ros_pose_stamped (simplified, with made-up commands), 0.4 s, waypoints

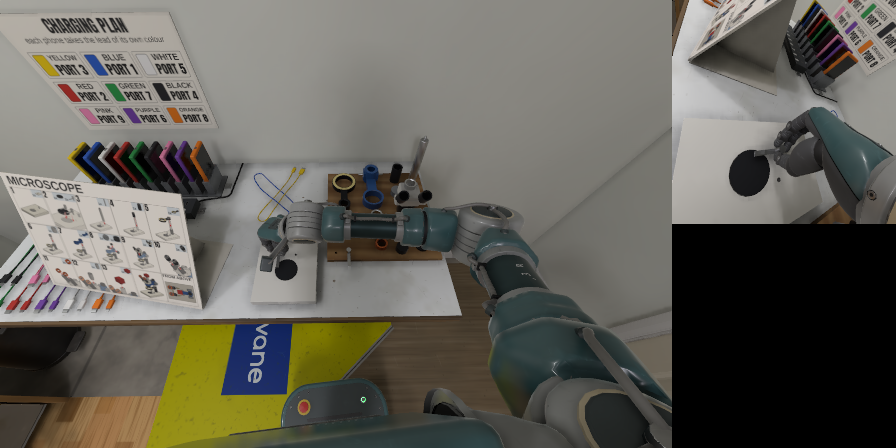R 468 107 50, 2 1 -100, 63 77 2, 4, tips 15 36 124, 24 55 126, 6 55 125, -10 42 56, -22 41 51. Base. Head -6 55. Camera 120 -14 639, 58 -6 -81, -10 -99 -1
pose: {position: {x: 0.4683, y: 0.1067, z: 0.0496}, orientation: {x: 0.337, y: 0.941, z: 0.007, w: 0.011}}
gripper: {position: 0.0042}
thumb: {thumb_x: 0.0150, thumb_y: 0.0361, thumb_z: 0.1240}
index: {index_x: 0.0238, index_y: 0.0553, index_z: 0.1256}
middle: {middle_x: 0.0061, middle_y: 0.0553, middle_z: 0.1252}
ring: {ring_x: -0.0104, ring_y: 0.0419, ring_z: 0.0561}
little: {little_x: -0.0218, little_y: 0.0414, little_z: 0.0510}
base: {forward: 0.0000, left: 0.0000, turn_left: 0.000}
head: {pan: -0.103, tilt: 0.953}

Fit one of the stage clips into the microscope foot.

pose: {position: {x: 0.4674, y: 0.1071, z: 0.0412}, orientation: {x: 0.337, y: 0.941, z: 0.012, w: 0.014}}
gripper: {position: 0.0000}
thumb: {thumb_x: 0.0159, thumb_y: 0.0472, thumb_z: 0.1202}
index: {index_x: 0.0222, index_y: 0.0487, index_z: 0.1234}
middle: {middle_x: 0.0055, middle_y: 0.0496, middle_z: 0.1228}
ring: {ring_x: -0.0101, ring_y: 0.0417, ring_z: 0.0566}
little: {little_x: -0.0214, little_y: 0.0414, little_z: 0.0508}
base: {forward: 0.0001, left: 0.0000, turn_left: 0.000}
